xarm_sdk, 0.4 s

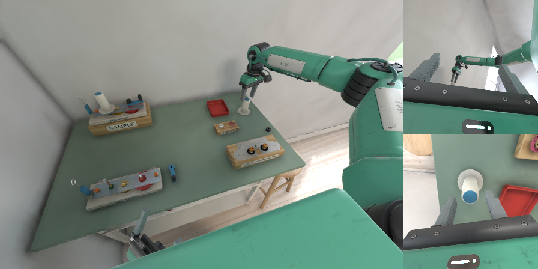R 692 -439 97, 0 0 -100, -27 96 0, 55. L 238 54 97, 48 -52 70, -80 -59 11, 110. Base. Head -17 48. Camera 128 -25 548, 64 -19 -74, -29 -96 0
right.set_servo_cartesian([692.2, -439.2, 97.4, 180.0, 0.1, -164.5])
right.set_gripper_position(423)
left.set_servo_cartesian([238.5, 53.9, 96.9, 8.6, -44.7, 120.5])
left.set_gripper_position(850)
base.move(0.0, 0.0, 0.0)
head.move(-16.9, 48.0)

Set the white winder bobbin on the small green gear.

right.set_servo_cartesian([692.2, -440.5, 59.9, 179.9, 0.2, -164.7])
left.set_servo_cartesian([238.6, 54.1, 96.9, 8.6, -44.6, 120.5])
base.move(0.0, -0.1, 0.0)
head.move(-16.8, 48.0)
